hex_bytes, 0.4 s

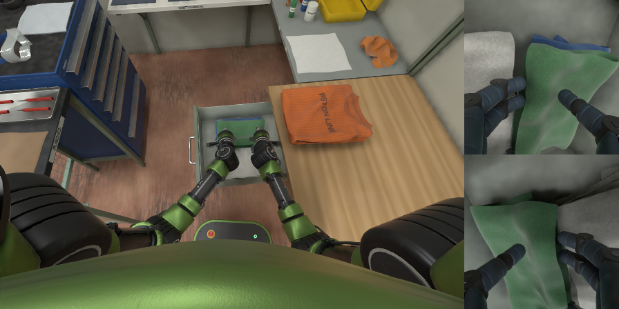R 112 864 454, -5 90 43, -10 42 -90, 37, tips 0 -27 146, 12 27 147, -12 26 147. L -21 866 453, 3 90 44, -14 -43 89, 37, tips 0 28 146, 12 -26 147, -12 -27 147. Base. Head 3 66. Camera 1590, 0 91 41, 100 0 0

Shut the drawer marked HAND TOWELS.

7F48A36977257F07FEB4F8008008008008008008008008007FB75B6948DC8067EBB51800800800800800800800800800800800800800800
